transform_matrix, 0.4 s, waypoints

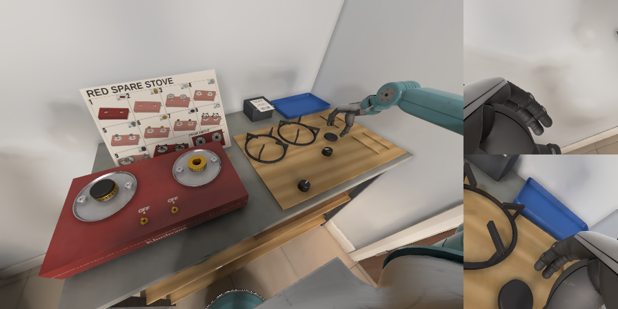R 500 -645 886, 0 0 -100, 97 -24 0, 61, tips 15 8 124, 24 85 125, 7 85 126. L 544 522 1007, 0 0 -100, -95 -31 0, 22, tips 15 -28 124, 23 -65 125, 7 -65 125. Base. Head -23 46. Camera 179 -31 1276, 64 -27 -72, -39 -92 0
right matrix: 0.244 0.970 0.003 0.500 0.970 -0.244 -0.003 -0.645 -0.002 0.003 -1.000 0.886; gripper: 0.061; thumb: 0.015 0.008 0.124; index: 0.024 0.085 0.125; middle: 0.007 0.085 0.126
left matrix: 0.306 -0.952 0.004 0.544 -0.952 -0.306 -0.002 0.522 0.003 -0.003 -1.000 1.007; gripper: 0.022; thumb: 0.015 -0.028 0.124; index: 0.023 -0.065 0.125; middle: 0.007 -0.065 0.125
base: 0.000 0.000 0.000
head: -0.398 0.799

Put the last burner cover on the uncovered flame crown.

right matrix: 0.244 0.970 0.003 0.501 0.970 -0.244 -0.003 -0.643 -0.002 0.004 -1.000 0.845
left index: 0.023 -0.066 0.125
head: -0.396 0.800
